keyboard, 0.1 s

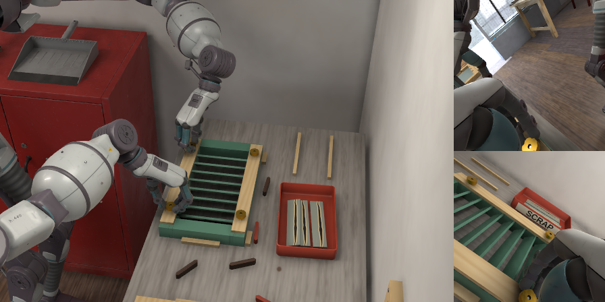R -155 1102 1152, 0 100 1, 99 0 -11, 16, tips 19 39 152, 33 75 154, 9 75 154. L -110 1102 1409, 0 100 -1, 51 0 86, 15, tips 24 -39 152, 34 -74 154, 8 -74 154. Base. Camera 1167, 0 63 78, 100 1 0

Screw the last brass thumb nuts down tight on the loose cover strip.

R> e1 x16 L> e1 x15
